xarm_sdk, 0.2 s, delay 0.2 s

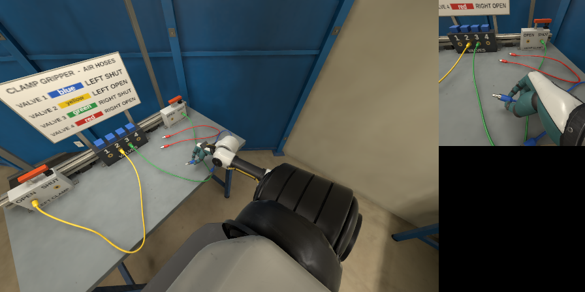R 432 -313 59, 21 55 -81, 93 -36 0, 3, tips 16 35 124, 15 60 126, 7 45 63, -10 43 56, -22 42 51. Base. Head -48 49. Camera 42 -64 688, 44 -49 -76, -74 -67 0
arm.set_servo_cartesian([432.4, -312.7, 59.4, -179.7, -36.3, 68.6])
arm.set_gripper_position(25)
arm.move_thumb(15.7, 34.7, 124.4)
arm.move_index(15.5, 60.0, 125.8)
arm.move_middle(6.7, 44.9, 63.2)
arm.move_ring(-9.9, 42.8, 56.2)
arm.move_little(-21.9, 41.9, 50.9)
base.move(0.0, 0.0, 0.0)
head.move(-48.1, 49.0)

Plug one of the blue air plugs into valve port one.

arm.set_servo_cartesian([435.5, -302.1, 78.3, -179.9, -36.4, 62.6])
arm.set_gripper_position(0)
arm.move_thumb(17.6, 49.1, 119.4)
arm.move_index(17.9, 45.0, 120.6)
arm.move_middle(6.7, 44.9, 62.2)
arm.move_ring(-10.0, 42.7, 56.1)
arm.move_little(-21.4, 41.4, 51.3)
base.move(-0.1, 0.0, 0.0)
